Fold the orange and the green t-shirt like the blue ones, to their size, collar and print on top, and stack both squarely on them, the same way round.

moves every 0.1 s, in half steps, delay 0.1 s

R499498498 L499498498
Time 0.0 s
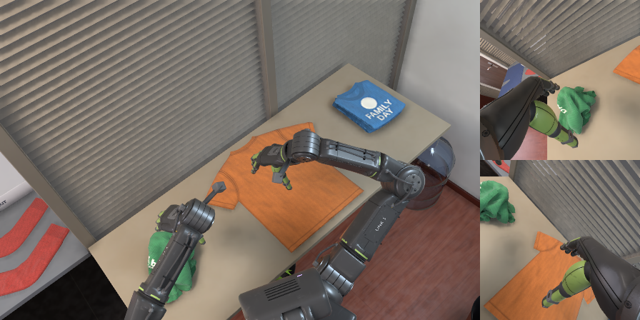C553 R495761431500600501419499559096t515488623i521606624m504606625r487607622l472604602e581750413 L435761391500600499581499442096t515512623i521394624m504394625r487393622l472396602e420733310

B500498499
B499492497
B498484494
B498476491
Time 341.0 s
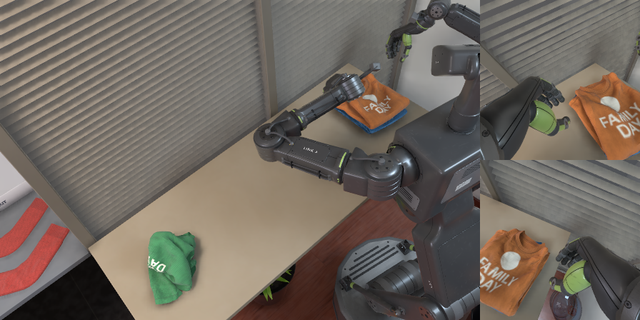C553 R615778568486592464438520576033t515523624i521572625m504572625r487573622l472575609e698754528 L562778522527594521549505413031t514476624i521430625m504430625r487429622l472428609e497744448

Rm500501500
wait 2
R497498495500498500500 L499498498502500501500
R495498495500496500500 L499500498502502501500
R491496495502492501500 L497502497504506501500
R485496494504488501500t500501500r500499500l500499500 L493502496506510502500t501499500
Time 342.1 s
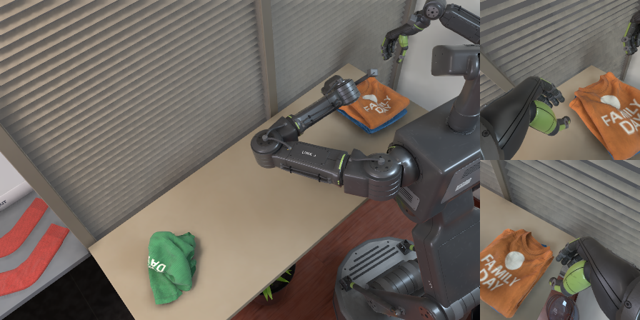C553 R611778567489593465428517567035t515522624i521572625m504572625r487573622l472574609e695756530 L560779523527593524541512409031t515476624i521430625m504430625r487429622l472428609e494746443

R462500487509468505500t500501500i500499500 L487510496513524504500t500496499i500503499m500501500
R461502485509468505500i501500500l500499500 L484510498515524504500t500501500i500501500m500499500
R461502485509466505500t500505500i500498500m500499500 L484510498515524504500t500497500i500502500m500501500
R461502485509466505500t500501500i501500500m500500501 L484510498515526504500t500502501i500498501m500499501l500501500
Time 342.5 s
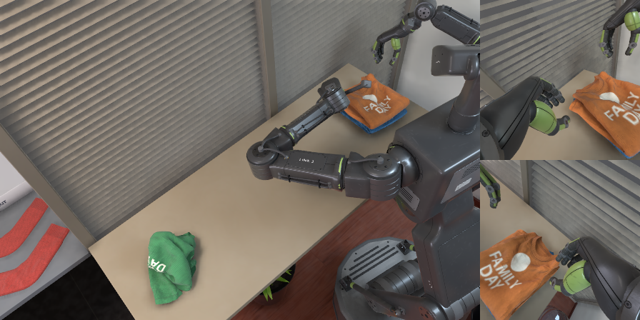C553 R603779565494595469414511550034t515523624i521572625m504572625r487572622l472574609e688757532 L558782523529591528524522405028t515474624i521432625m504430625r487430622l472428609e491749435

R463504485510466503500t500504499i500497500m500498500e464500510 L485510496515526504500t500497500i500501500m500501500
R463504485510466503500t500498500i500499500m500499500r500499500l500499500 L484510498515524504500t500501500i500499500m500501500r500501500
R463504485511466505500 L486510498513524504500i500501500
R463506485509468505500 L488512499513526504500t499500500l500501500
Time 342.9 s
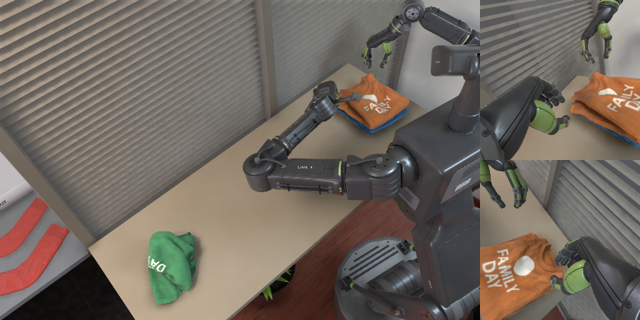C553 R596780563499597474405507530029t515526624i521570625m504571626r487572622l472574609e680758535 L555784523532589532507531405028t515474624i521432625m504430625r487430622l472429609e488750426

R463506483509468505500 L488510499515526504500t499500500m500501500
R461508483509468505500 L486510498515524504500t500500501m499500500e495478488
R459510482509470505500 L488510497515526504500m500501500
R457512482507472504500t500501500m500499500r500499500l500499500 L490510497515526504500t500499500i500501500
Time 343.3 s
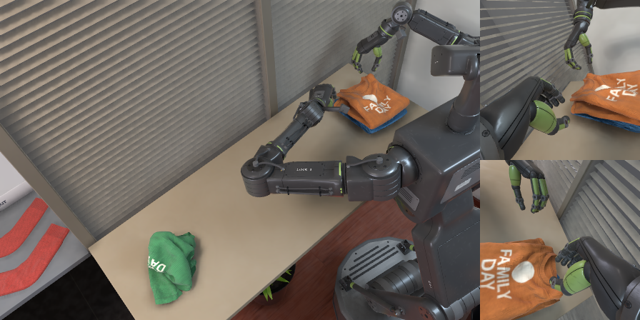C553 R587782560502598482400502503031t515524624i521570625m504570625r487571622l472573609e672760536 L552787523536586535486542410028t515475624i521432625m504432625r487431622l472429609e487748422

R457514484507472504500 L490508499515526504500i500501500
R455516481509470505500 L489508501515524504500r500501500
R457518482509470505500 L485508502515524504500
R459522482507472504500 L488512499513526504500e516444544
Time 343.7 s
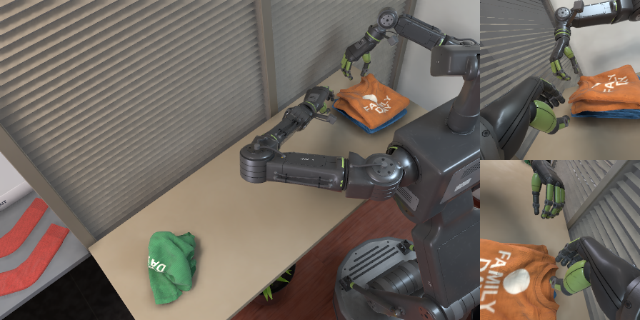C553 R577786557502599488402500481030t515524624i521570625m504570625r487570622l472572609e662761537 L549789524541583538469552420026t515474624i521433625m504432625r487432622l472429609e487733426

R463522483508472502500i500499500 L488510497513524506500e510478530
R465522484510470503500 L491512495511522505500m500501500l500501500e507498521
R471522485509470505500 L491510495510520503500e505506520
R477522487507472504500 L493508496510518503500e504510516
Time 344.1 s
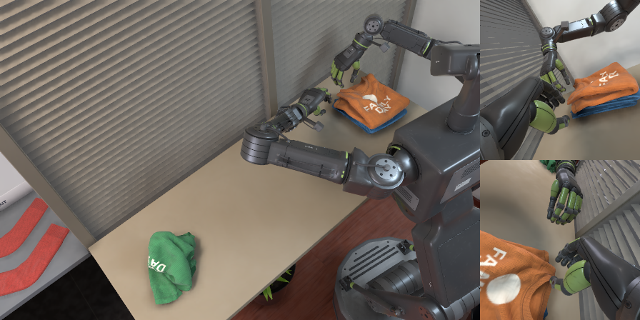C553 R569791554503600494407500462030t515525624i521569625m504569625r487570622l472572609e652762536 L546791524544581539456558432026t515474624i521433625m504432625r487432622l472430609e490726432

R486522492507478504500 L496504499508514502500e502510513
R491522493505484504500 L498504499506510502500
R495524495 L501502498504506501500e500510506
R497524497 L501500498502504501500e499512502
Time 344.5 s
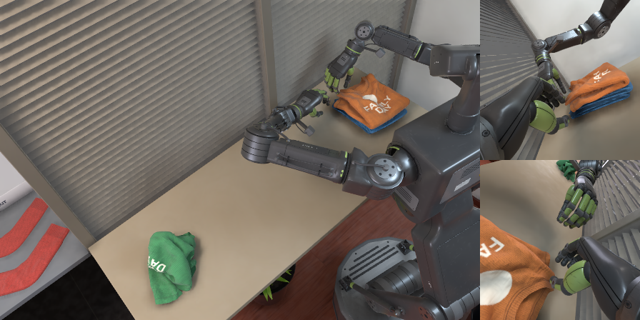C553 R564797553500600500417500444029t515525624i521569625m504569625r487570622l472572609e647763535 L544793524548579539446561442025t515473624i521433625m504433625r487432622l472430609e490728434

R499524498
R499524498
R501520498 L502498499
R501516498
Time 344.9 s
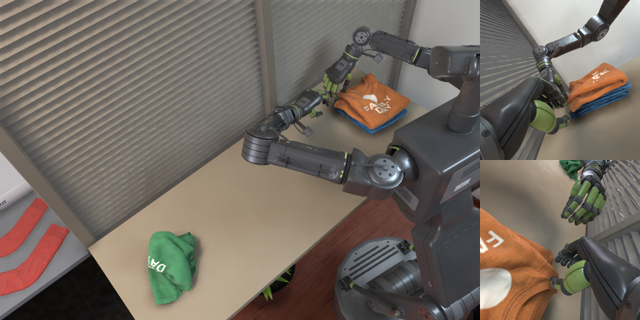C553 R563802552500600500417500444029t515525624i521569625m504569625r487570622l472572609e646766534 L544793524549578539445562444025t515473624i521433625m504433625r487432622l472430609e490729434

R501512498
R501510498
R502506499
R502504499
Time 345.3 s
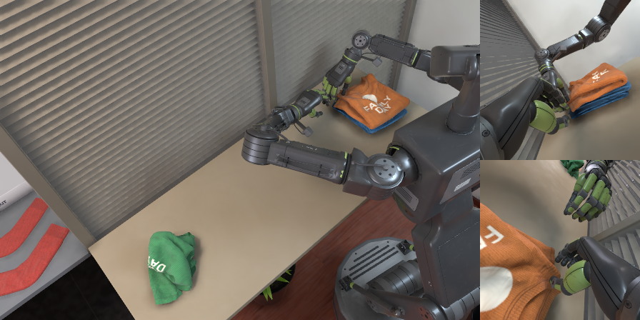C553 R562805552500600500417500444029t515525624i521569625m504569625r487570622l472572609e645767533 L544794524549578539445562444025t515473624i521433625m504433625r487432622l472430609e490729434

hold
R502504499
hold
Rt499500500
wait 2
L502498501
Rt499500501
hold
Rt498500501
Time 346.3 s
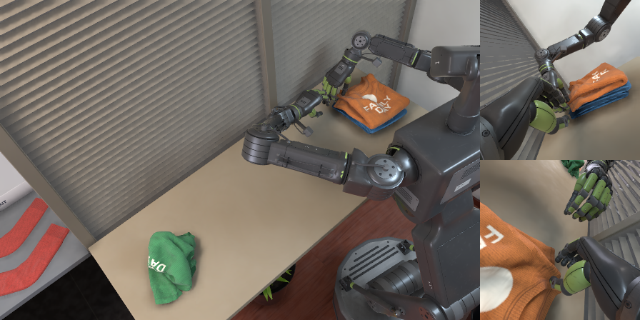C553 R562806552500600500417500444030t516524625i521569625m504569625r487570622l472572609e645767533 L544794524549578539445562444025t515473624i521433625m504433625r487432622l472430609e490729434

Rt498500500
hold
R502506499501500498500
R503506497507500491500
R504506495510500488500
R503504497507500491500
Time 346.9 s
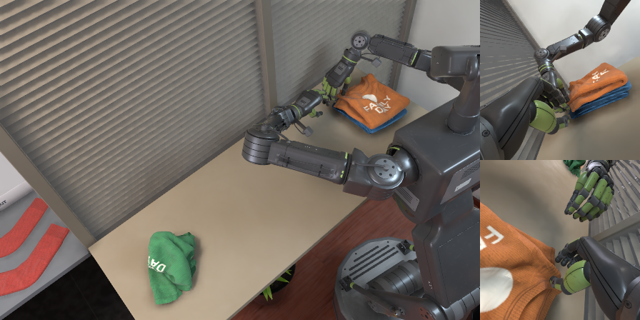C553 R562806552503600502417504444029t515525625i521569625m504569625r487570622l472572609e644766533 L544794524548578539445562444025t515473624i521433625m504433625r487432622l472430609e490729434

R502502499503500497500
Rt500499500
R504502499t500502500r500494500l500494500
R506504500t501506499i500497500m500498500
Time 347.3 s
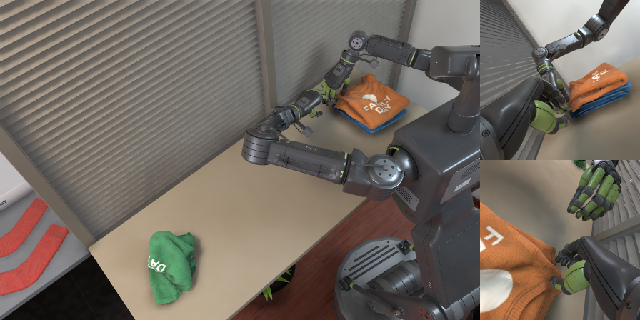C553 R562806552507600506418509444029t514525625i521569625m504569625r487570622l472572609e644766533 L544794524549578539445562444025t515473624i521433625m504433625r487432622l472430609e490729434

Rt502512497i500495499m500497499
R506504500t502519495i500491498m500495499r500498500l501498500
Rt503525492i499488497m500493498
R506502502t502517494i499490497r500498500l500498500 L502498499
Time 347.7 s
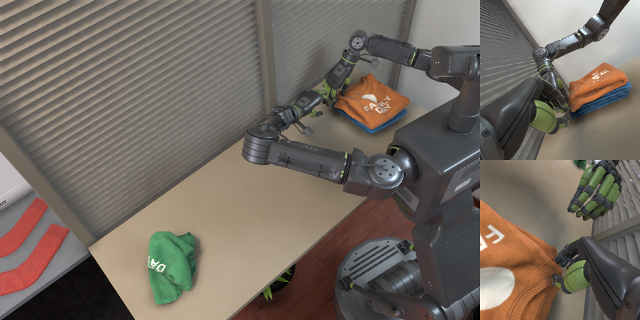C553 R563806552507600506418509444017t515534623i521566625m504566625r487564622l472566609e644766533 L544794524549578539445562444025t515473624i521433625m504433625r487432622l472430609e490729434

R508502502t500504499i500493498r500497500l500497500
R510502503t500496502i500497499m500500501r500497500l500497500
R510502503t499492503i500499500m500501501l500497500
Rr500498500
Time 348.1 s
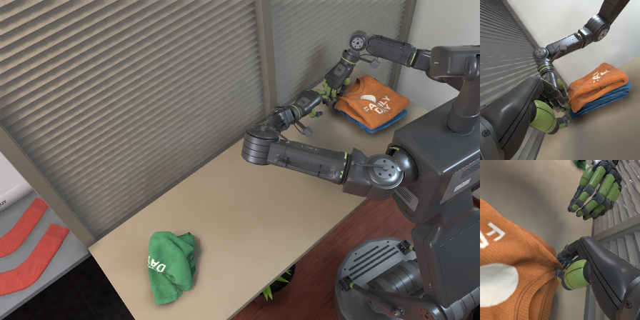C553 R563807552507600506418509444003t516544620i521562624m504562624r487561622l472563609e644766533 L544794524549578539445562444025t515473624i521433625m504433625r487432622l472430609e490729434

R510504503t500495502i500498500
R509504505
Rm500499500
R509504505
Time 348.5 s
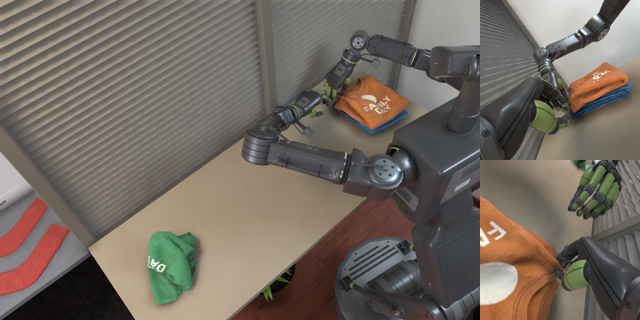C553 R563807553507600505418509444006t516541621i521563625m504563625r487559622l472561609e645766533 L544794524549578539445562444025t515473624i521433625m504433625r487432622l472430609e490729434

L504498501
R510504503l500499500
hold
hold
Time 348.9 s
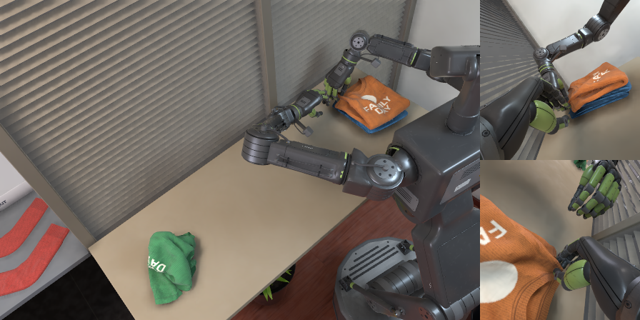C553 R564807553507600505418509444006t516541621i521563625m504562625r487559622l472561609e645766534 L544794524549578539445562444025t515473624i521433625m504433625r487432622l472430609e490729434

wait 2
R508500502
R508498502
R506496502
R504496499t500498501r500499500
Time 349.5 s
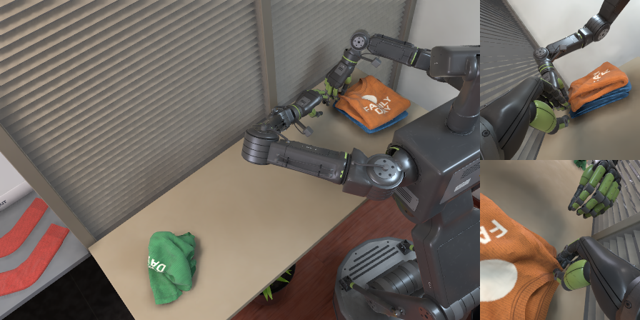C553 R564806554507600506418509444006t516541621i521562625m504562625r487559622l472560609e645766534 L544794524549578539445562444025t515473624i521433625m504433625r487432622l472430609e490729434

R504496499i500498500
R504496499
Rm500499500
Ri500498499l500499500
Rr500499500
Rt500501500i500498500
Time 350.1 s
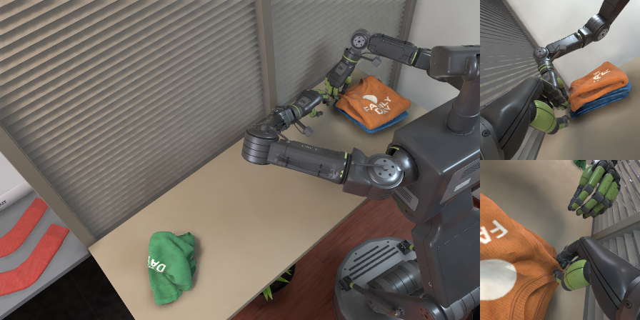C553 R565806554507600506418509444006t516539622i521560624m504561625r487558622l472559609e645766534 L544794524549578539445562444025t515473624i521433625m504433625r487432622l472430609e490729434

Rt500502500i500498500m500499500
Rt500503499i500497499
Rt500505499i500496499m500498500r500499500l500499500
Rt500506498i500496499
Rt501507498i500496499m500498499
Rt501508497i500494498m500497499r500499500l500499500
Rt501508497
Rt501509497i500493498m500497499
R504498499t501511496
Rt501512496i499492498m500497499
R504498499t501513495i499491497m500496499r500499500l500499500
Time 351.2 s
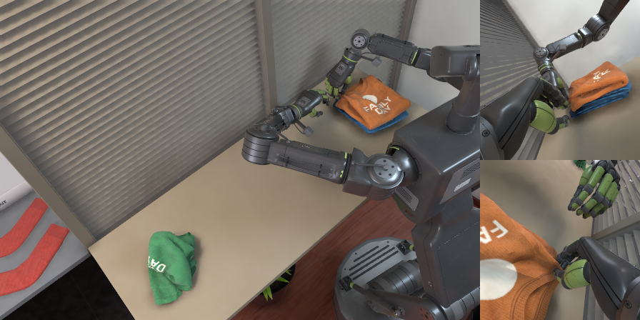C553 R565806554507600506418509444002t516542622i521559625m504559624r487556622l472558609e645766534 L544794524549578539445562444025t515473624i521433625m504433625r487432622l472430609e490729434

Rt501514494i499489496
Rt502516493m500494498r500499500
Rt502517493i499488496r500499500l501499500
Rt502518492
Rt502519491i500486495m501494497r500499500
R502496499499500502500t503520490m501493497l500499500
R504490499t503521490i499485494
R507484498497500503500t502522489i498484494
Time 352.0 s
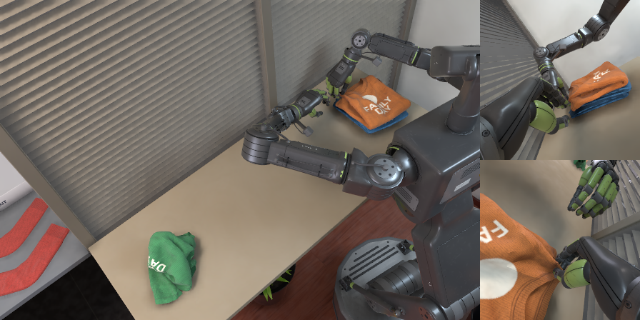C553 R565806554506600505417508444001t516543622i522559625m504558625r488554622l473555609e645766534 L544794524549578539445562444025t515473624i521433625m504433625r487432622l472430609e490729434

R507478498495500505500t502523489m500492497
R509476498494500507500
R511470499493500509500r500499500
R515468498493500510500i500483494l500499500 L504498501499500502500
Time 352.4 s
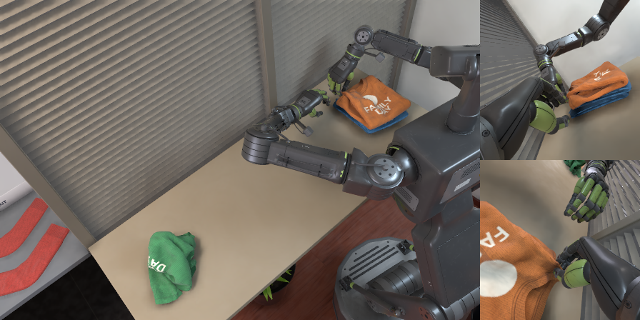C553 R566801554502600502417503444001t515543622i520559625m503558625r488553622l473555609e647765534 L544794524549578539445562444025t515473624i521433625m504433625r487432622l472430609e490729434

R518468497491500510500 L507498504e500508506
R519470499491500510500 L510498507499500502500e500512506
R523470500490500512500t503524488i499483493r500499500 L514500510499500502500e503508511
R527470499490500512500m501491497 L519498514497500503500e507502521
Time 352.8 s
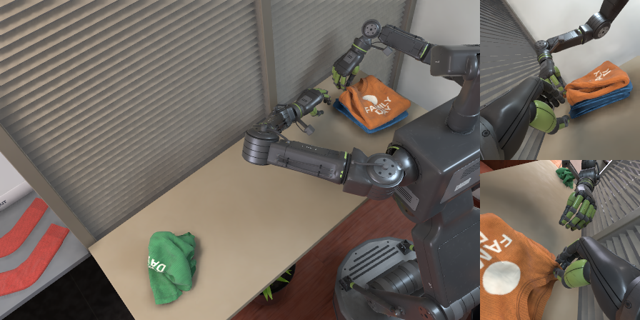C553 R569795553494600495418493444001t516542623i521558626m503558625r488552622l472554609e652765535 L545794526548579538445561443025t515473624i521433625m504433625r487432622l472430609e490730434

R533470501490500512500 L520498516497500503500e509498521
R535470502488500513500 L522498517499500504500e511496528
R537474502488500513500m501491496l500499500 L522500519499500504500e513494529
R537478502490500512500 L522498519497500503500e513498529
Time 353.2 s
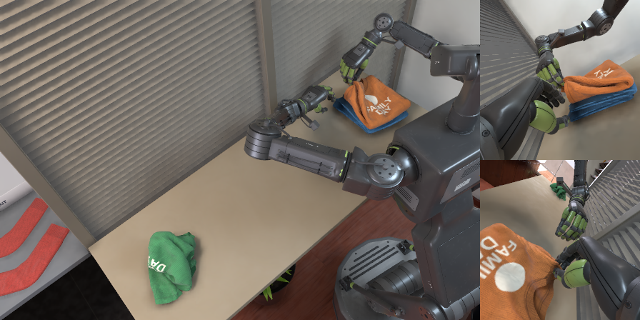C553 R574789553486598489419482445001t516542623i521558626m503558626r488552622l472554609e658766535 L549794529546581537443559442025t515473624i521433625m504433625r487432622l472430609e492730439

R535482502491500510500 L522500517497500503500
R535482502491500510500 L522498517497500503500
R533484501491500508500 L520498516497500503500
R531486501491500508500 L518498518
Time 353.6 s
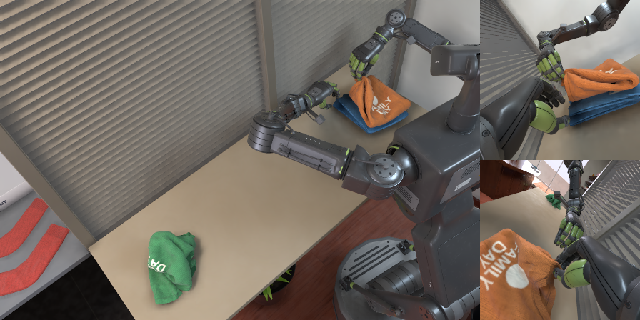C553 R583785554477595481421470447000t516542623i521558626m504558626r488552622l472553609e665768534 L554794533544583535441556441025t515473624i521433625m504433625r487432622l472430609e494729444

R529490500493500509500 L516500515499500504500
R523494500496500507500 L516500511
R516494501497500503500 L510498507499500502500
R511496499498500501500 L505498504
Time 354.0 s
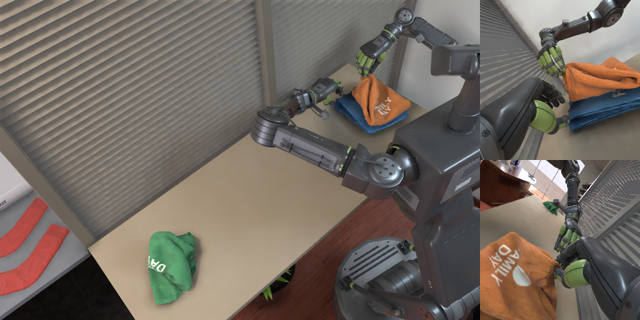C553 R588783554472593477423464448000t516543622i521558626m504558626r488552622l472553609e671769533 L557795537542584534440554440025t515473624i521433625m504433625r487432622l472430609e497729448

R505496497 L502498501
hold
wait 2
L501498496
hold
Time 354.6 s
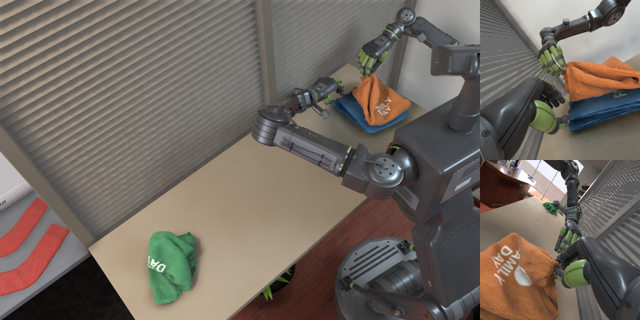C553 R589783554471593477423463448000t516543622i521558626m504558626r488552622l472553609e672769533 L558795537542584533440553440025t515473624i521433625m504433625r487432622l472430609e497729449

hold
R499496498
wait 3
R499498496 L499498496r500501500l500501500
R497498495 L496498491501500498500t500499500i500501500r500502500l500502500
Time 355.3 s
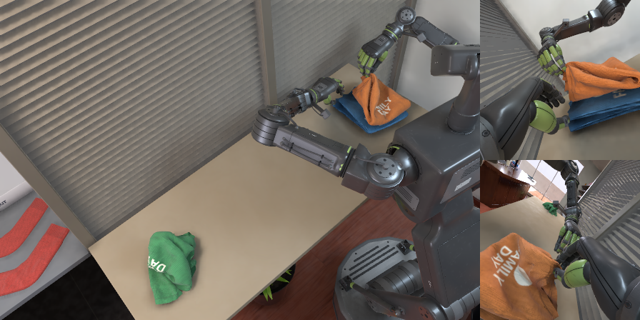C553 R589783554471593477423463448000t516543622i521558626m504558626r488552622l472553609e671769533 L558795537542584533440553440025t515473624i521433625m504433625r487432622l472430609e497729449

R493498496502500499500 L494498484503500497500t501495499i500503499m500501500
R487498494504500495500 L492500477506500493500t500496500i500503500m500503500r500503500l500503500
R483498493506500493500 L489502472507500491500t500495499i500503500m500501500
R479500492506500493500 L486502469507500491500t500498500i500503500m500504500r500503500l500503500
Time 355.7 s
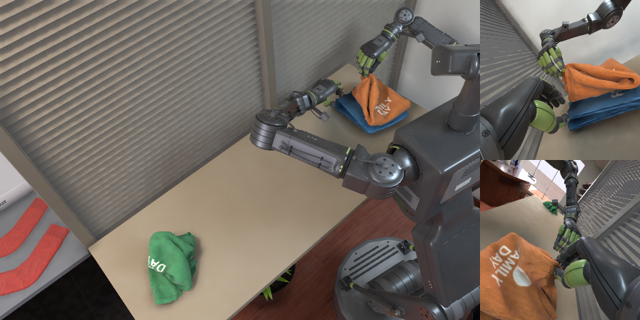C553 R587783554473594478422465448000t516543622i521558626m504558626r488552622l472553609e670769533 L557795535544583535442556441020t515470624i521436625m504434625r487435622l472433609e495731446

R477500493506500493500 L487502467509500492500t500495499m500502500
R475500493509500492500 L487502467509500490500t500498501i500503500m500504500r500503500l500503500
R476502491509500490500 L487502467507500490500t500497500m500501500
R476502491509500490500 L488502468507500490500t501491497i500506498m500503499r500503500l500503500
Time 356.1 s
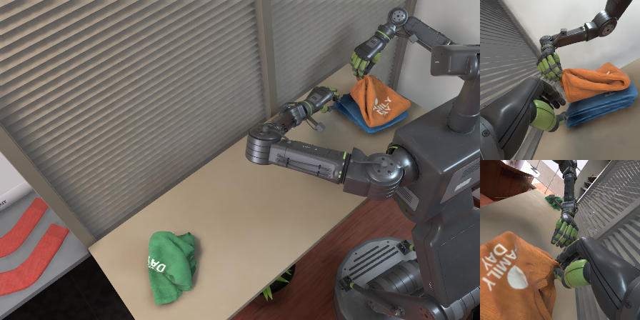C553 R582784553478596482420472447000t516543623i521558626m504558626r488552622l472553609e666768534 L554795529549577540446563445013t515466624i521439625m504438625r487438622l472436609e491736438

R475504493509500492500 L489502472507500491500t500499500i500501500m500501500
R475504493509500492500 L492500477506500493500t500496499i500502500m500502500r500502500
R477504493507500490500 L495500482505500495500t499504501i500498501m500499500
R477506491507500490500e474484505 L497500489t500495498i500503499m500502499
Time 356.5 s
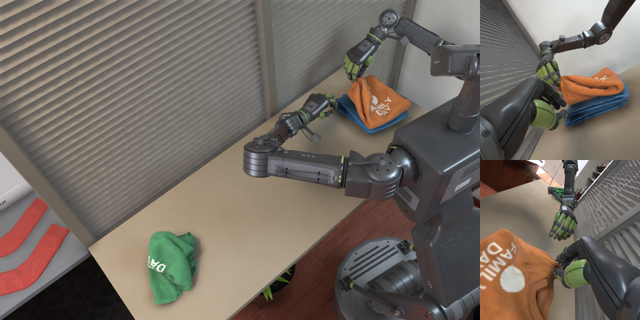C553 R577785552485598488419481445001t516542623i521558626m504558626r488552622l472553609e661766535 L551796523554572544450569448006t516462623i521442625m504440625r487441622l472439609e489741431

R476506491509500492500 Lt500501501i500501500m500501500
R474508490509500492500 Lt501495499i500503499m500502500l500501500
R474510490509500490500 Lt501491497i500505498m500503499
R474512490509500490500 Lt500504502i500497501m500499501
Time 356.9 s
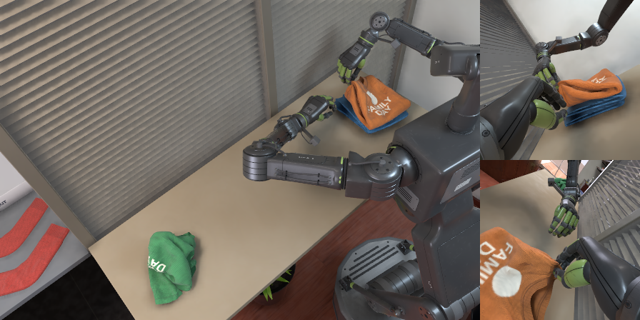C553 R571787551492600494418490444001t516542623i521558626m504557626r488552622l472553609e655763536 L551796522555571545451571449003t516460623i521444624m504441625r487441622l472439609e488742429

R474512490509500492500 Lt499503501i500498501m500499500
R476512491509500492500 Lt500501500i500500501m500499500
R481512493509500492500t503525488 Lt500504501i500499501m500501501
R487512494507500491500 Lm500501501
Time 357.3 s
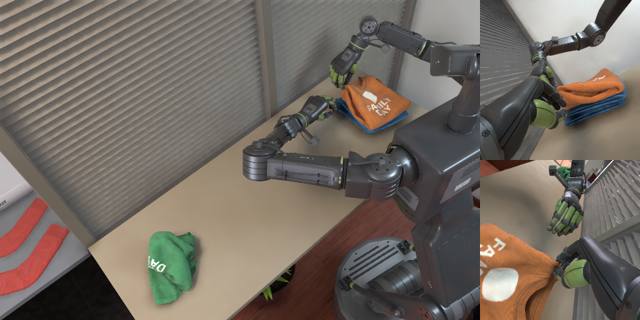C553 R566790550500600500417500444001t516542623i521558626m504557626r488552622l472553609e649762536 L551796522555571544451571449003t515460623i521443625m504441624r487441622l472440609e488742430

R495508496504500495500 Li500499500
R502506501
R509506505499500504500
R514504508496500507500
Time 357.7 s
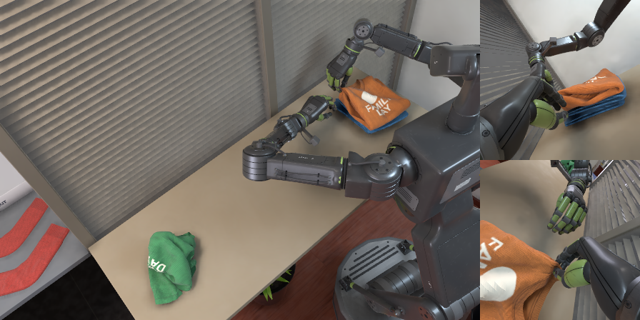C553 R564792550504600503417505444001t516542623i521558626m504557626r488552622l472553609e646761535 L551796522555571544451571449007t515464624i521442625m504442626r487441622l472440609e488742430

R518502511494500507500
R521502514494500507500
R521504514494500507500
R521506514494500507500
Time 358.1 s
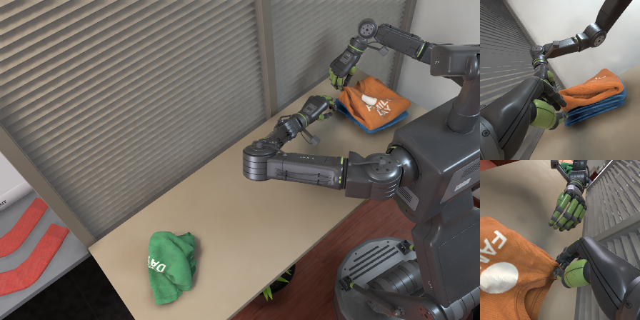C553 R567794552499600499417499444001t516542623i521558626m504558626r488552622l472553609e649763535 L551796522555571544451571449007t515464624i521442625m504442626r487441622l472440609e488742429

R520506512494500507500
R518506511494500507500
R518508511496500507500 L506498500
R518510509496500505500 L510500503
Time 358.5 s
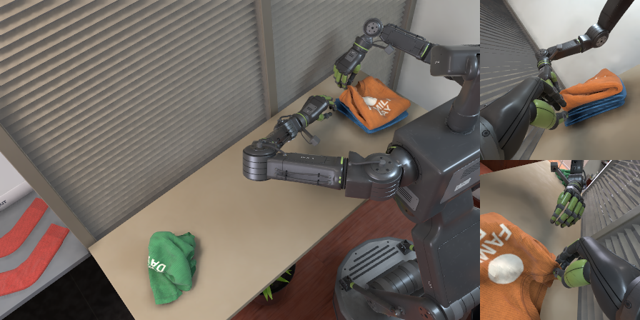C553 R570795555494600495418492444000t516542623i521558626m504558626r488552622l472553609e652765535 L551796522555571544451570449007t515464624i521442625m504442626r487441622l472440609e488742429

R518512509495500505500 L517502507
R516514509494500507500 L521504512
R516516509496500507500 L527506516
R518516509496500505500i499482493 L529506516
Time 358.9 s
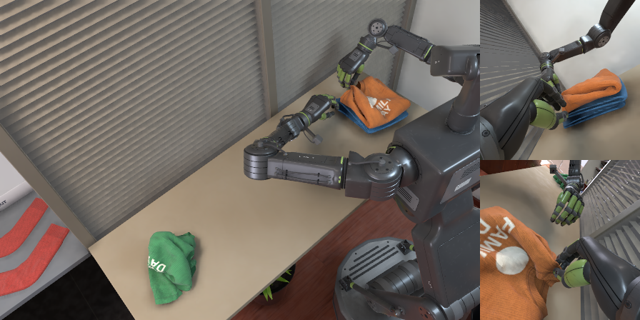C553 R573798557490599492418487444000t516543623i521558626m504558626r488552622l472553609e655768534 L553797523555571544451571449007t515464624i521442625m504442626r487441622l472440609e489743432

R517516507496500505500 L529504516
R515516504496500505500 L529506515
R512512503497500503500r500499500 L527506514
R508508502498500501500 L523504513
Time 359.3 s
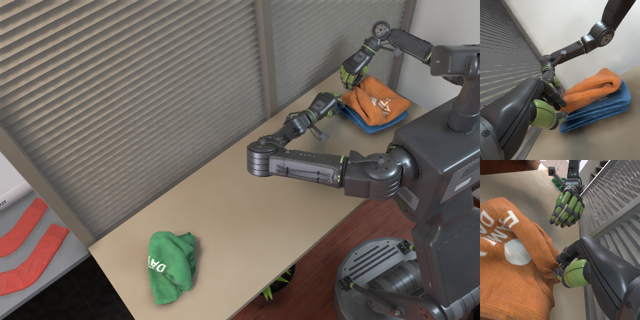C553 R576802559486598489419482445000t516543623i521559626m504558626r488552622l472553609e657770533 L559798527555571544451570449007t515464624i521442625m504442626r487441622l472440609e491746436

R506506502498500501500 L518502509
L511500505e506500514
hold
L502498499
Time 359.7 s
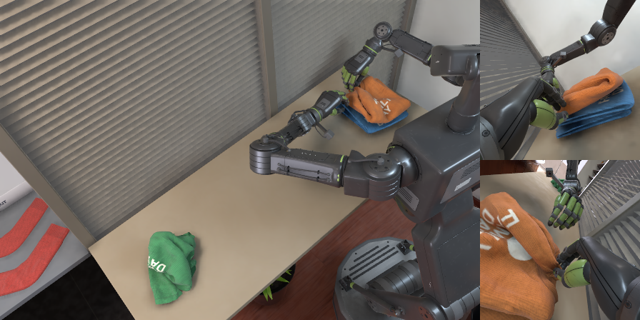C553 R578804560484598487419479445000t516543623i521559626m504558626r488551622l472553609e658771533 L563800530555571544451570449007t515464624i521442625m504442626r487441622l472440609e492748439

hold
hold
R502498499499500502500 L503492503
L505486510
R502500499497500503500 L511480520498500501500
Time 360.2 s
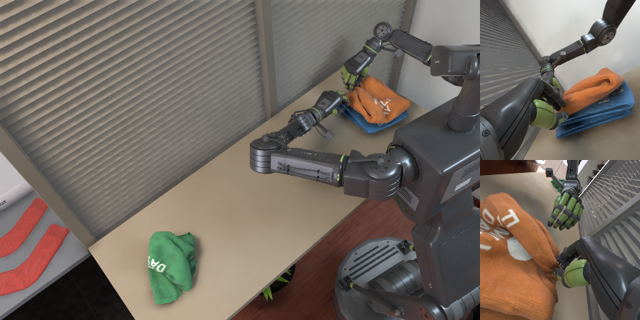C553 R578804560484598486419479445000t516543623i521559626m504558626r488551622l472553609e658771533 L564799530555571544451570449007t515464624i521442625m504442626r487441622l472440609e493748440

R502498499494500507500 L516480525497500503500
R502498499493500509500 L517482528497500503500
R504498499493500509500 L517488528497500503500
R502498499493500509500 L518494524497500503500
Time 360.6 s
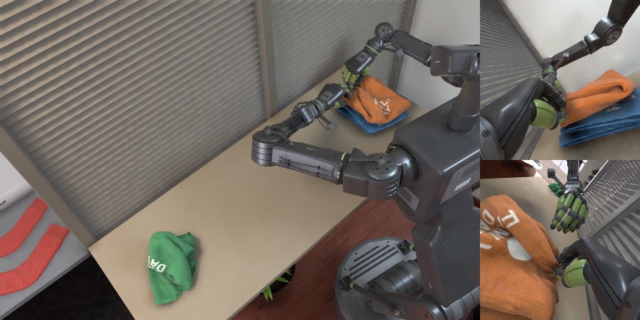C553 R578804560479596483420474446000t516543623i521559626m504558626r488551622l472553609e658772532 L566796535554572543450569447007t515464624i521442625m504442626r487441622l472440609e495744445

R502498499493500509500 L517502521
R503498497493500509500 L515514519
R501498496494500507500 L514522516
R501498498496500505500 L511518512
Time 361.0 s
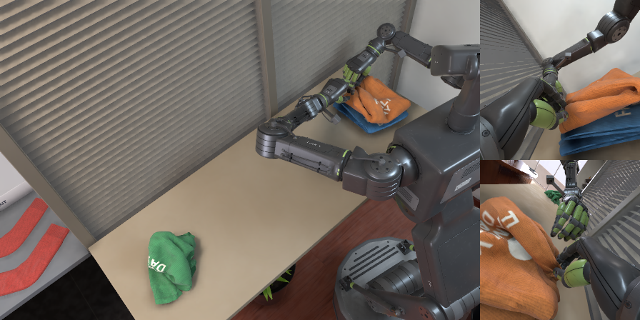C553 R578804560473594478422466448000t516543623i521559626m504558626r488551622l472553609e658773532 L570797541553574542449567446007t515464624i521442625m504442626r487441622l472440609e498745451

L509514505
hold
R501498496500500500500
hold
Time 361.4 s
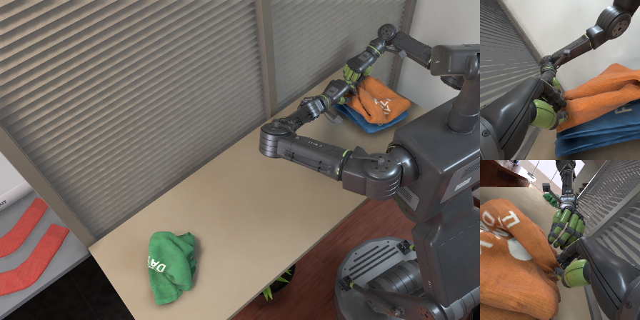C553 R578804560471593477423463448000t516543623i521559626m504558626r488551622l472553609e658774531 L572800543553574542449567447007t515464624i521442625m504442626r487441622l472440609e500748453

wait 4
L499498498
hold
hold
L501498496
hold
L501500498
L501504498
